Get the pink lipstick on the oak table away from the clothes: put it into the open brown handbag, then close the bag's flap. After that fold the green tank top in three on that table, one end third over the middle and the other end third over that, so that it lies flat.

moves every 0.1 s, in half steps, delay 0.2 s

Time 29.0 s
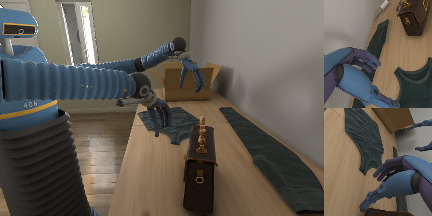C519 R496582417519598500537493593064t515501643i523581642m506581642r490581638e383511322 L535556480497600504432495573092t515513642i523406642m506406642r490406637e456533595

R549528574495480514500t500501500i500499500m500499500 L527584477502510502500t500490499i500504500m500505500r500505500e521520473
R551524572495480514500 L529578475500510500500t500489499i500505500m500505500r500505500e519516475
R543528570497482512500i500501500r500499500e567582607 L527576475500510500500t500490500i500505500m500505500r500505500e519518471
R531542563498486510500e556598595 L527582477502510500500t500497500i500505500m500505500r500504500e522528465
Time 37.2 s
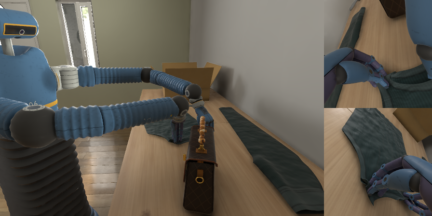C519 R514611446499600498513502599000t514537643i523553643m506548641r490544638e410549359 L549611456496600506443493582004t514466644i523447642m506447641r489452637e470548574

R490434457492504498500e495450484 L494434454490504498500t502488499r500501500
R488436449488504497500m500497499 L495434444488506497500
R487438441486506497500r500499500 L497436438486506495500
R489436441484506497500t502512499 L497436436484506495500e518492465
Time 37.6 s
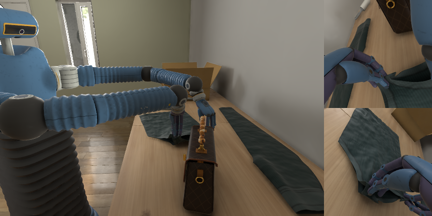C519 R512598438501600492515507599000t514537643i523552643m506548641r490544638e408538353 L548598447497600500445499584004t514466644i523447642m506447642r489453638e472545571

R489436441484506497500 L495436436484506495500e516490467
R487436443484506495500 L495434438484506495500
R486440445486506495500 L495440440486506495500
R488448451486506497500e488456491 L494448448488506497500
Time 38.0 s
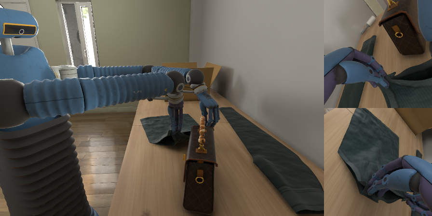C519 R511587426503598482519517597000t514537644i523552643m506548641r490544638e405529348 L548587434500600490448508585004t514466644i523447642m506447642r489453638e474543566

R492460464490504500500 L496458458490504498500
R493470476492502500500 L497470474492502498500
R495482486 L499484486
L496492494
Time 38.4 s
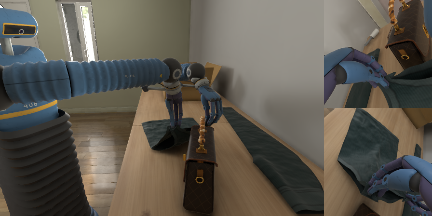C519 R509577416504596474523525594000t514537644i523552643m506548641r490544638e400518343 L547577423501598481452517586004t514466644i523447642m506447642r489453638e477542560

hold
hold
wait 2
R498496500500500498500 L498496500
hold
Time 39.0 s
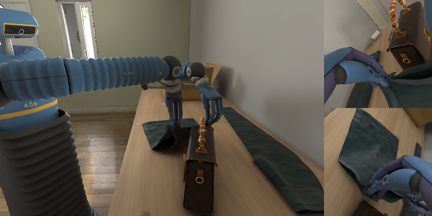C519 R509576416504596473523526594000t514537644i523552643m506548641r490544638e400518343 L547576423501598481452517586004t514466644i523447642m506447642r489453638e477542560

hold
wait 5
R494500506496500500500 L496498506498502498500
R493506514492500498500 L493502514494502498500
R491512530484500495500 L491510532490500498500
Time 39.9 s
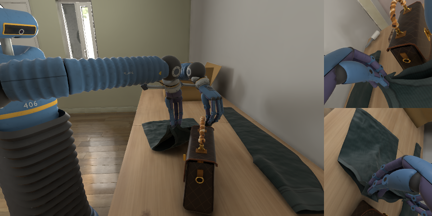C519 R509577416505596472523526594000t514537644i523552643m506548641r490544638e400517343 L547576423502598480452518586004t514466644i523447642m506447642r489453638e476543560

R486518541476500495500 L490518546486500497500
R483526555468500493500 L487526557482500495500e467524567
R483532559464500492500e533500568 L485530563480500495500e482514539
R481536563468500493500e537536564 L485534567482500495500e459526570
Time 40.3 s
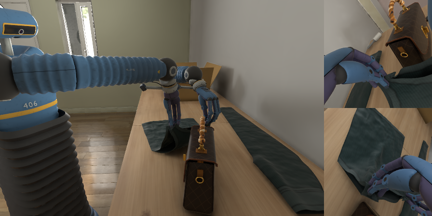C519 R507581424508590457525540588000t514537644i523552643m506548641r490544638e403512351 L546581431504596471453527584004t514466644i523447642m506447642r489453638e471546572

R483542561474500493500e537560560 L483540565484500497500e459530566
R483550561476500495500e535572560 L483548565486500497500t501488499
R483546561478500495500e533574562 L487544563486500497500
R483548561480500495500e531584563 L485544567488500497500
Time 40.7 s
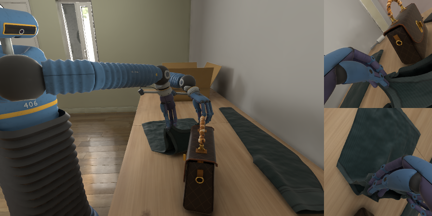C519 R505590436512579439527556578000t514537644i523552643m506548641r490544638e410521362 L544590445506591460453538580004t515466644i523447642m506447642r489453638e462550586

R483552561480500495500e529590567 L483552567490500498500
R483548561480500495500e523588569 L485546565490500498500
R483544559480500495500e519582573 L487542563490500498500
R486538549484500495500e515562567 L488534553492500498500
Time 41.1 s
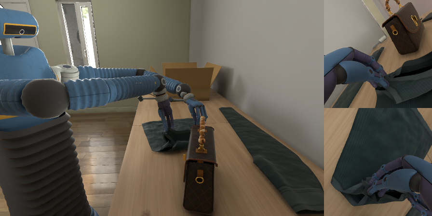C519 R502600448514569429529566569000t514537644i523552643m506548641r490544638e415537373 L541600459508588453454545576004t515466644i523447642m506447642r489453638e453553598

R488526541490500498500e510548554 L488526541494500500500
R489518532494498498500e506546542 L490518534496500500500
R491516526494498498500e504536538 L493512528
R493510520e504520534 L493506520498500500500
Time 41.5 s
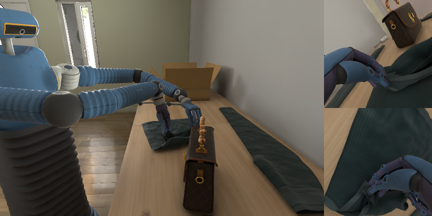C519 R500607458515562423530571564000t514537644i523552643m506548641r490544638e417548383 L539607469509585448454550574004t515466644i523447642m506447642r489453638e447554605

R493504512498500500500 L493502512
R496500504
L498494500
hold
